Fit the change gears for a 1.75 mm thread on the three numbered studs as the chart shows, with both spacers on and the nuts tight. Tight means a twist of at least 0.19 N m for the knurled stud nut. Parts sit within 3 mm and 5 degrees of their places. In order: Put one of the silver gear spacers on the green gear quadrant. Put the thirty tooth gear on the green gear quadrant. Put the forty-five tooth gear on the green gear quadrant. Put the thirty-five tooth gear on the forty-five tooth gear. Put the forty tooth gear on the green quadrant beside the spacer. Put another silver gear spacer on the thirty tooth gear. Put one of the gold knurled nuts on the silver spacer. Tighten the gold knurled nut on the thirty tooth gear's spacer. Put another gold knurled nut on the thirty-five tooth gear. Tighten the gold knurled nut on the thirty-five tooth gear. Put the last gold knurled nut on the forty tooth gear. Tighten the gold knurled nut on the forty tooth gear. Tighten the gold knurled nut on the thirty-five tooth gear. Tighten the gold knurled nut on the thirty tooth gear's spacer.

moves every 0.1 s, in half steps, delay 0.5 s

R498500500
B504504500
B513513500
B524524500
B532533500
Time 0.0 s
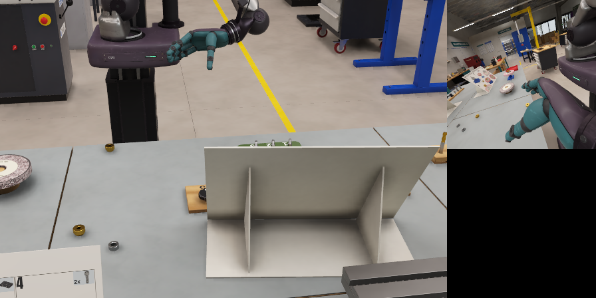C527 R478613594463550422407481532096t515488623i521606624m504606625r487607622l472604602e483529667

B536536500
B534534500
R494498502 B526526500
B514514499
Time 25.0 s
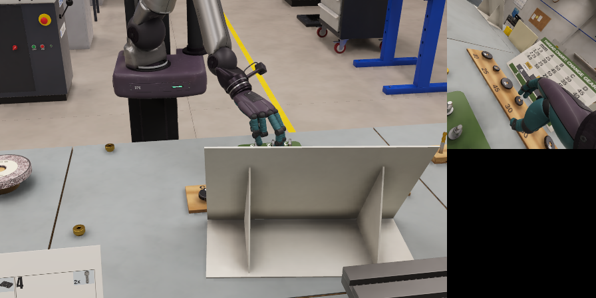C527 R530650543517596478560473425054t515512624i524582626m506582625r490540566l479539560e478534617

R505522482512502509500
R500514494508500504500
R498508498504500502500
hold
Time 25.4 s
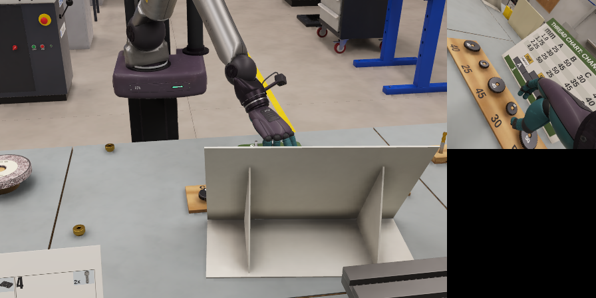C527 R535655525505600492558491419051t515514624i524580626m506580625r490540566l479539560e476542601

hold
hold
hold
hold
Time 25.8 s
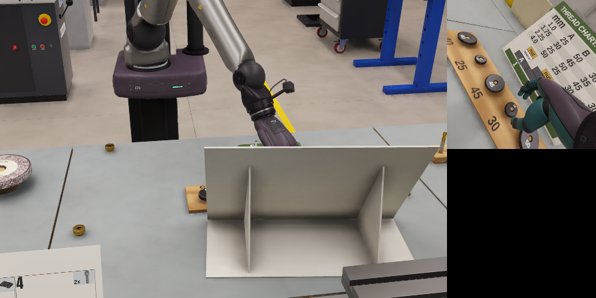C527 R536658522500600500558500418050t515515624i524580626m506579625r490540566l479539560e474547593

hold
R498518504
R498538504
R498546504
R498540502
R498530502
R498522502
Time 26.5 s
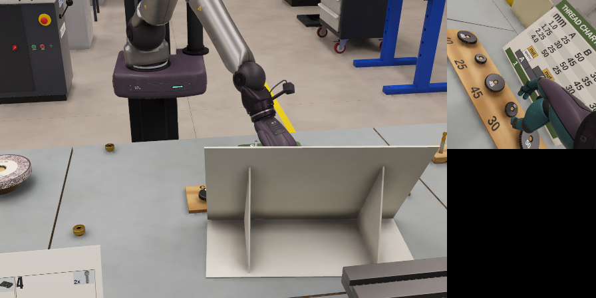C527 R536659522500600500558500418050t515515624i524580626m506579625r490540566l479539560e474548593

R498514502
hold
hold
hold
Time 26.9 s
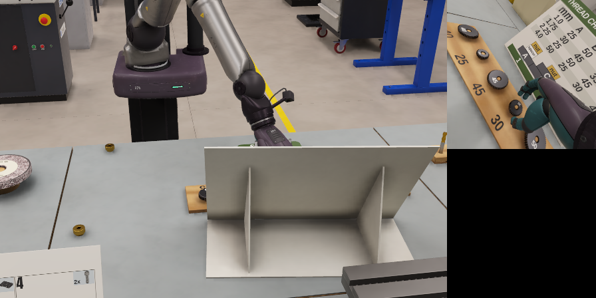C527 R536665522500600500558500418050t515515624i524580626m506579625r490540566l479539560e477551591

Rt500506500i500494500m500494500
Rt500512500i500488500m500488500
Rt500508500i500491500m500492500
Rt500505499i500497499m500498499
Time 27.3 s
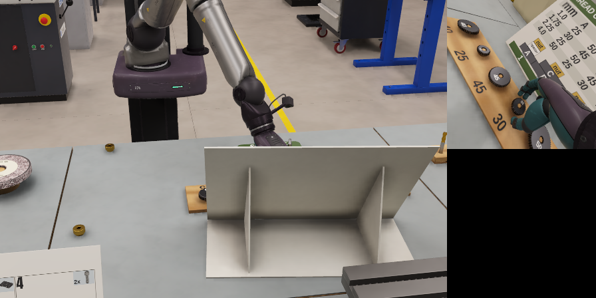C527 R536668522500600500558500418050t515515624i524580626m506579625r490540566l479539560e478552591

Rt501510497i499497498m500498498r500500497l500500498
Rt501516496i499494498m500494497
Rr500500497l501500497
R498498502t501515497i499491499m500492498r500500497l501501497
Rr500500497
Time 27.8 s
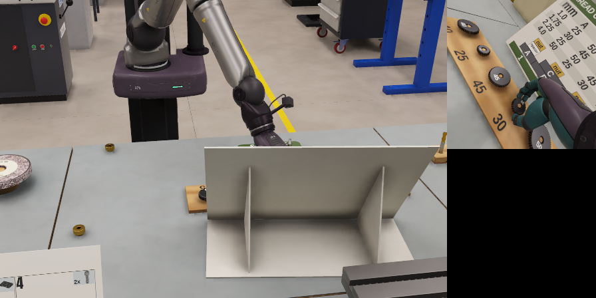C527 R536668522500600500558500418035t515521625i524572626m506571626r490540566l479539560e478552591

Rr500500497l500500498
Rr500500497l500500498
hold
Rr500501497l500501498
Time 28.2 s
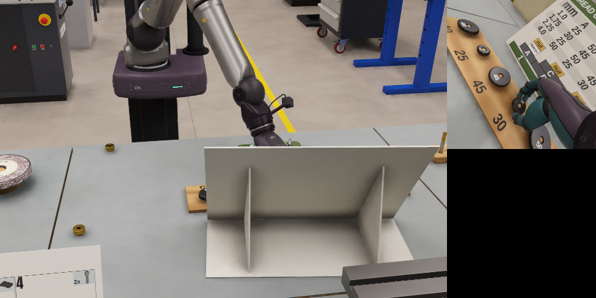C527 R536668522500600500558500418033t515524624i524572625m506572624r490540563l479539557e478552591

R498490502
R498478502
R498458506496500498500r499501499l500501499
R497440512488498491500
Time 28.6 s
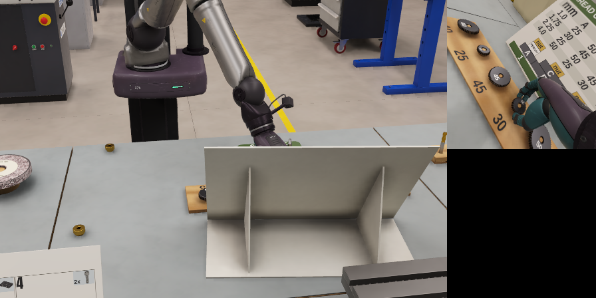C527 R536668522500600500558500418033t515523624i524572625m506571625r490540559l479540554e478552591

R501428528479496485500
R506424548471494479500r500502499l500501499
R510432577467490476500
R513446601469486475500
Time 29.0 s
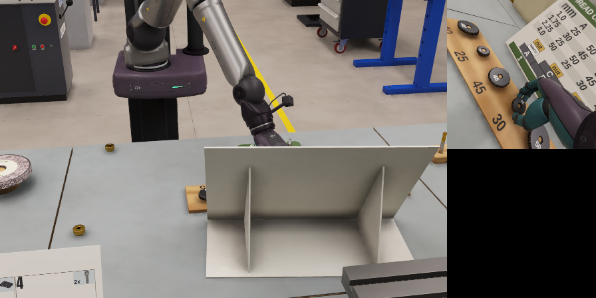C527 R536666522500600500558500418033t515523624i524572625m506571625r490541557l479541552e478552591

R517462615475484479500
R516478623485482487500e522472585
R520490623496480498500e507474568
R524496623510478510500e489472554
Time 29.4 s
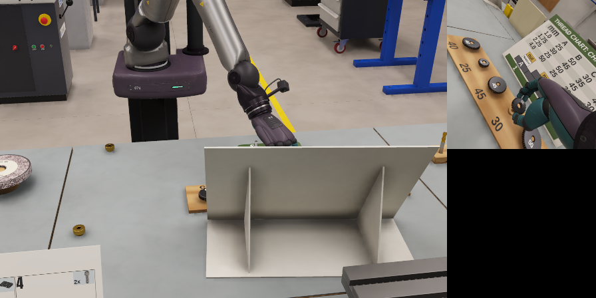C527 R537656526508599489559486421033t515523624i524572625m506571625r490542556l478542551e478545599

R526500617519478519500
R525504611525478527500
R521508597525480527500
R518512581523484525500
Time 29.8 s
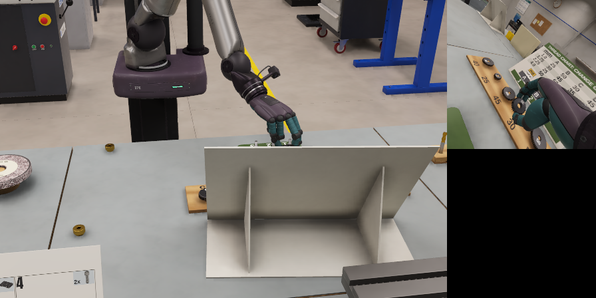C527 R540650544520595477563470429033t515523624i524572625m506571625r490543556l478542551e483538615

R513514559517488521500
R510516539513492515500
R505514522508496510500
R501510512506498506500
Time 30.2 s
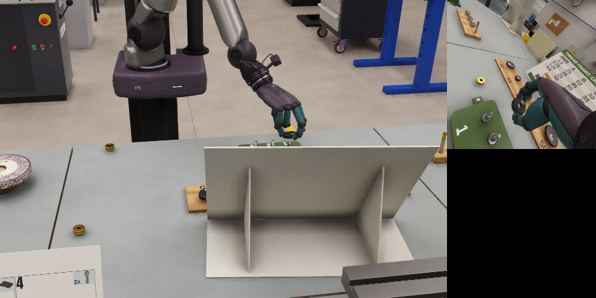C527 R544651562513599488574483435033t515523624i524572625m506571625r490543556l478542551e481534622

hold
hold
R498500502
hold
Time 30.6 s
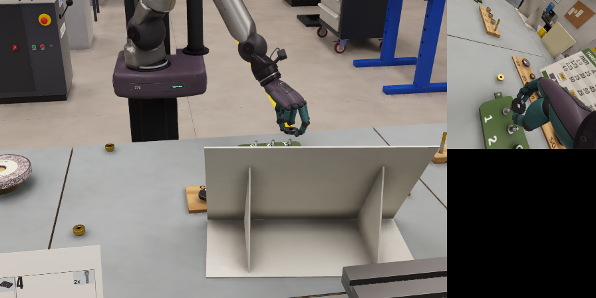C527 R546653572502600498579497439033t515523624i524572625m506571625r490543556l478542551e478533621

hold
hold
R496508502502500496500
R494516502504500494500
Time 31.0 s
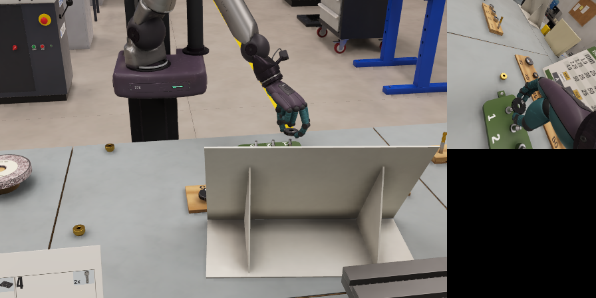C527 R546655573500600500579500439033t515523624i524572625m506571625r490543556l478542551e478533619

R494526502
R494530502
R498530502
R498532502
R498528502
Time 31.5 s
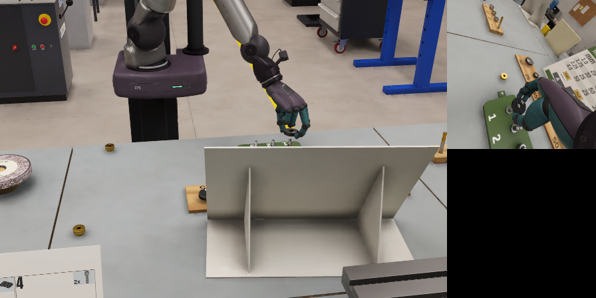C527 R546655573501600501579500439033t515523624i524572625m506571625r490543556l478542551e478534619

R496528502
R498524502
R498522502
R498516502
